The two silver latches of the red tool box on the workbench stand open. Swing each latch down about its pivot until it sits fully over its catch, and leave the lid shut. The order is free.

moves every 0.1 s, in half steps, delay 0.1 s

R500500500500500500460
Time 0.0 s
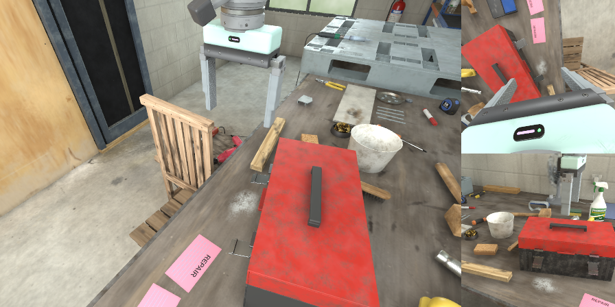C541 R505563347500600500413500548110e529481395

R488516479492494499460
R468542449480486498460
R453556435473480497500
R450556431468478498460
R457552438464478498460
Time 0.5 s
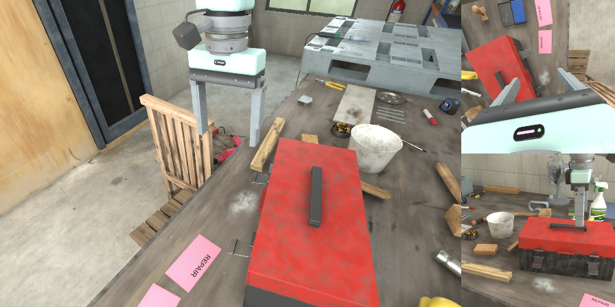C541 R498571337502599488408507538088e521485395

R466546447464478500460
R469536457464478502460e482590540
R472530467464480502460
R484526484464480502460
R489518493462480504460
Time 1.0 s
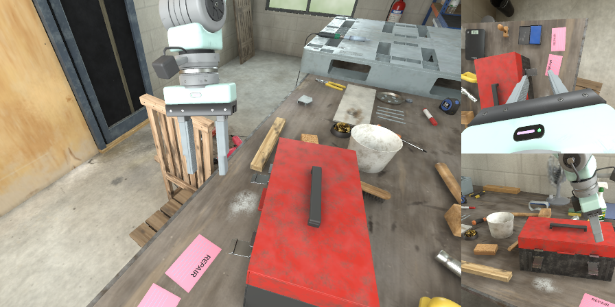C541 R490581326507592460402515516043e511502402

R497514506462480506461
R501508512462480506500
R508504517462480506500
R508500519462482506500
R510498521464482506500
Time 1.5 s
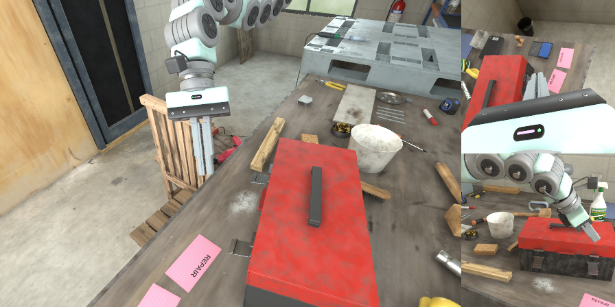C541 R490584329511576436401510495000e505531424

R512496519464482506500
R510496515466484506500
R506498513470488505500
R505494508478492504500
hold
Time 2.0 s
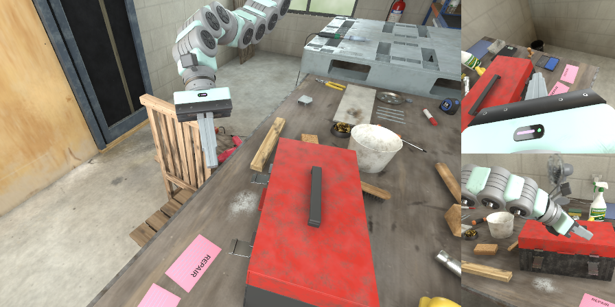C541 R492583333517557420402501480000e504548441

R502500500496498500500
hold
hold
hold
hold
R500508500e496504502
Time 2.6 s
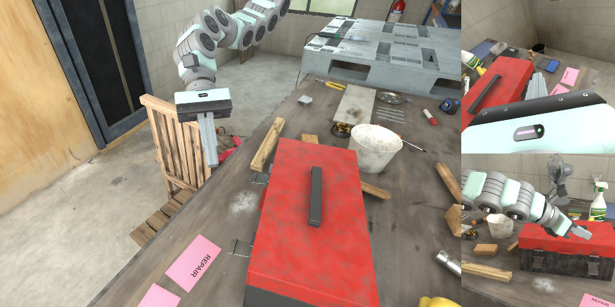C541 R493583333518555418402500479000e504550443

R500520500e496516502
R500530502e498530502
R500540500e500540500
R500550500e502546500
R502550500e502546500
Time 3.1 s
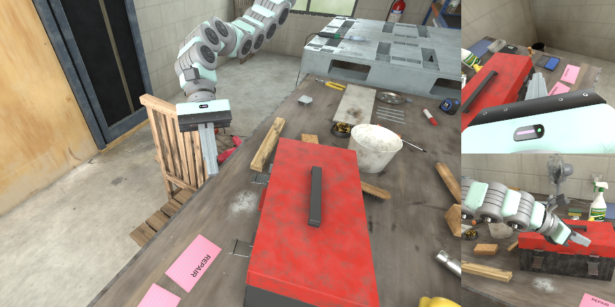C541 R492591333518555418402500479000e504555443

R500546500e500544500
R500544500e500544500
R500542500e500544500
R502542500e500544500
R500546500e500546500
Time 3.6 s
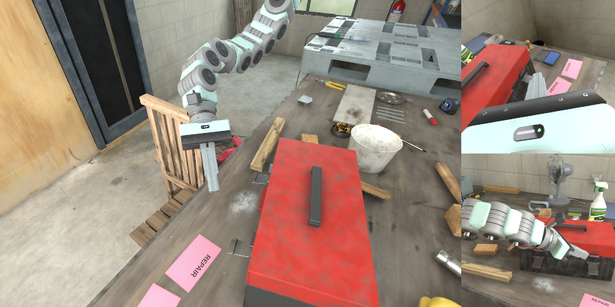C541 R493603333518555418402500479000e504567443

R500546500e500546500
R500546500e500546500
R500544500e500546500
R500544500e500546500
R500544500e500546500
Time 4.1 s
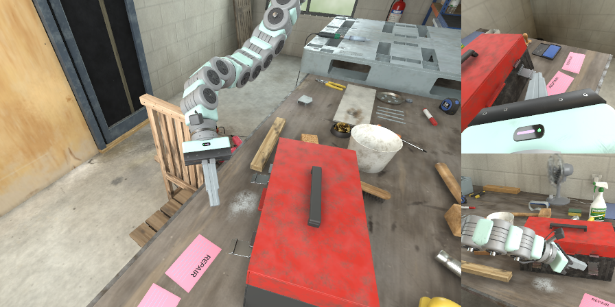C541 R493615333518555418402500479000e504579443

R500544500e500546500
R500540500e498544500
R500530500e498538500
R500516500e498522500
hold
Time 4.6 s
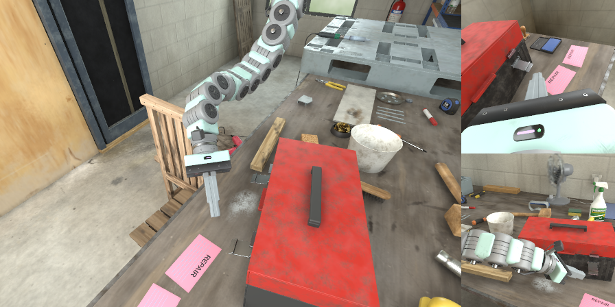C541 R493625333518555418402500479000e504591443

hold
hold
hold
R500502500
R503512494
R508532483
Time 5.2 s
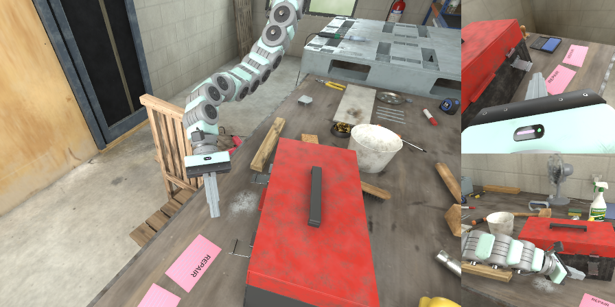C541 R493625333518555418402500479000e504592443

R513548472
R517554470
R520552464500500500500
R535542450
R538524445
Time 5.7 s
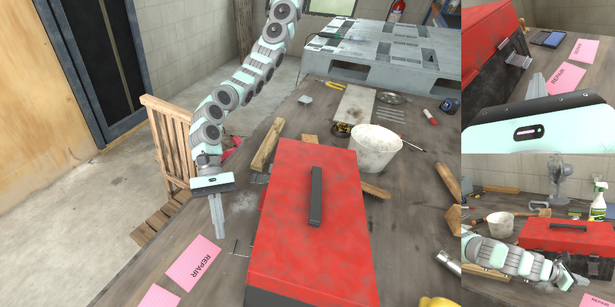C541 R497638325519554418403501478000e507593436

R530506462
R510484483
R491468495
R488456497
R494450497
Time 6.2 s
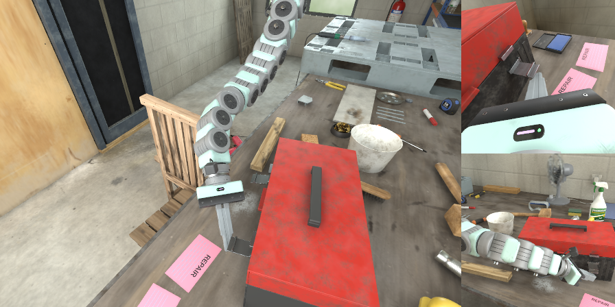C541 R501635318518555418402500478000e510590429

R504450496
R515456492
R525462491
R531472491
R527486491
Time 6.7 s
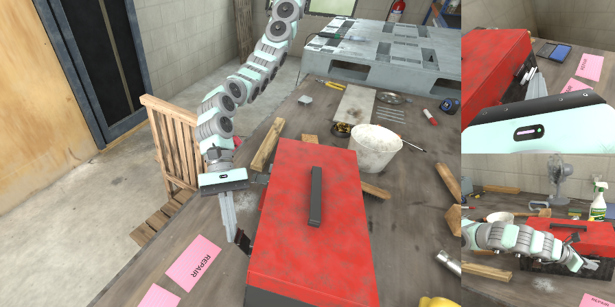C541 R504623317518554418402500478000e511587429

R525494493
R517496494
R510500497
hold
hold
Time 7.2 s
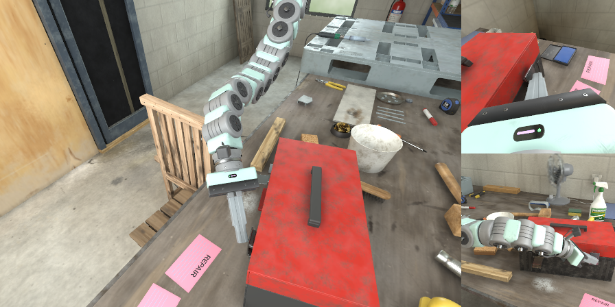C541 R508622316518554418402500478000e514586428

R480512536500494500500
R462524573500488500500
R462536595500486500500
R484538592500484498500
R502542594500484498500
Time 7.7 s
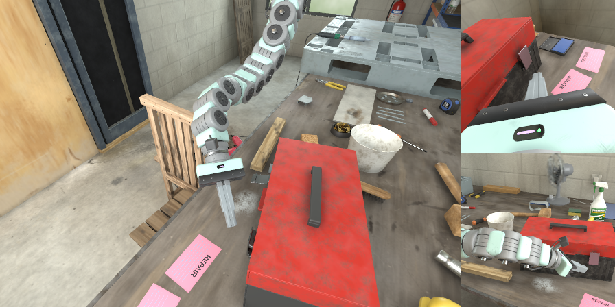C541 R502627330524555420404500471000e508591438

R511544597500484500500
R523542598500482500500
R529536597498482498500
R535530597500482498500
R541524596500484498500e507528578
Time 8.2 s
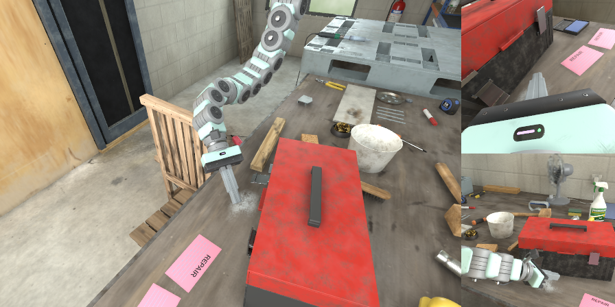C541 R507637356535554424409500458000e507603459

R541512582500490500500
R540508568
R530496533500496498500
R516486502
R501468488
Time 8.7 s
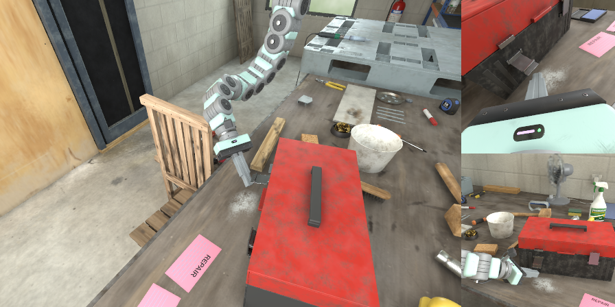C541 R517639372539555426412500453000e512608475

R491458495
R494446499
R504444496
R515454494
R525464493
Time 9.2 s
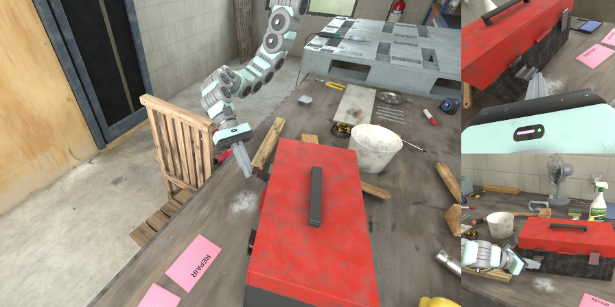C541 R517627371540555426412500453000e509604473

R529476493
R527484491
R523490491
R519494492
R514498496
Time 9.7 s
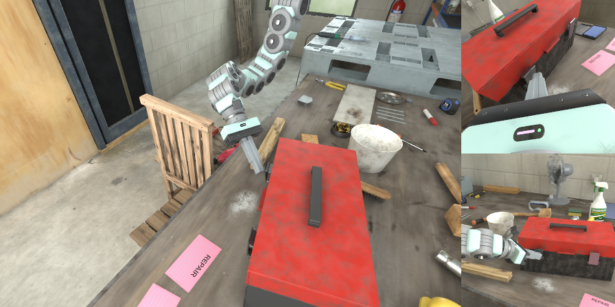C541 R523622369540555426412500452000e512603471

hold
hold
R470488503500504500540
R441478509500508500540
R425470512500510500540
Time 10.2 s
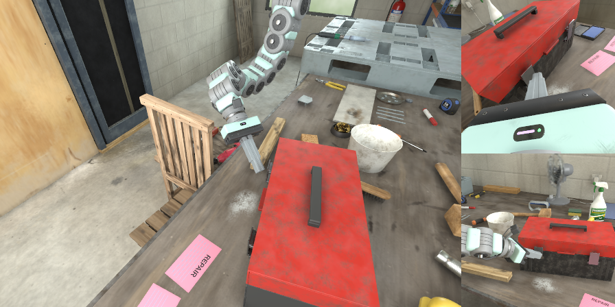C541 R520620369538555425411500454000e512602471

R431466512500510500540
R437460509500510500540e459474509
R439456509500508500540
R440450507500508500540
R444446504500510500540
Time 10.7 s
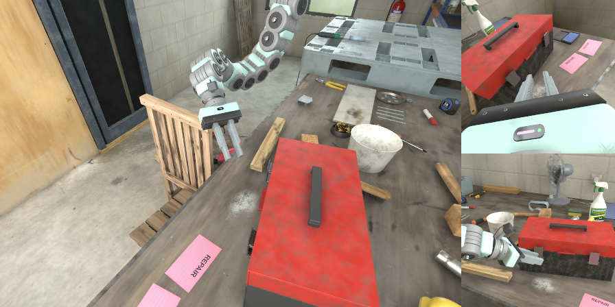C541 R502610372532554422407500462030e501596473

R452444503500510500540
R460448504500508500540
R474464501500506500540
R488484499500502500540
R496498500500500498540
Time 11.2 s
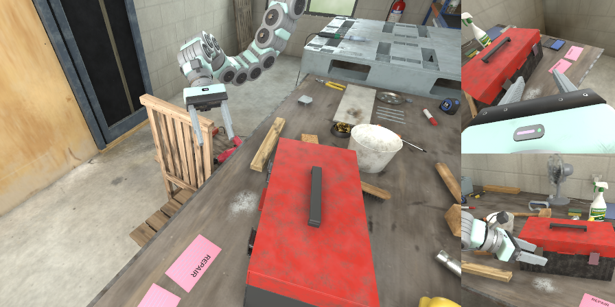C541 R492598372526554420405500469075e494589472

hold
R500502500500500500500
R502500500
hold
hold
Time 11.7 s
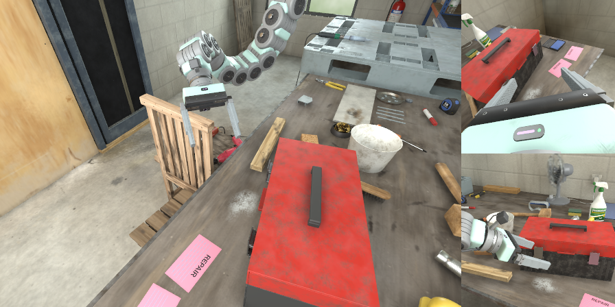C541 R492597372526554420405500469110e493588472

hold
hold
hold
hold
hold
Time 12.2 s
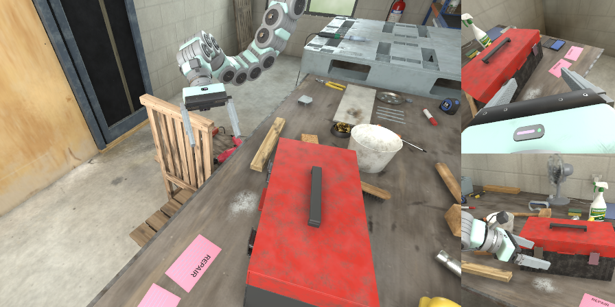C541 R492598372526554420405500469110e493588472

hold
hold
hold
hold
hold
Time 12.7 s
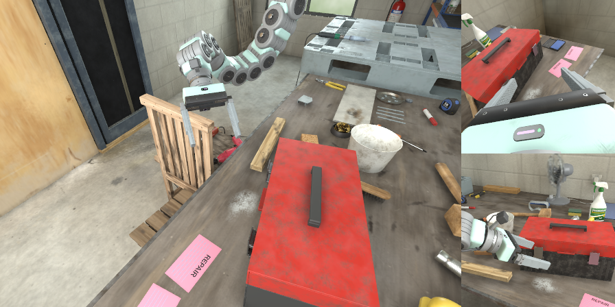C541 R492598372526554420405500469110e493588472

done
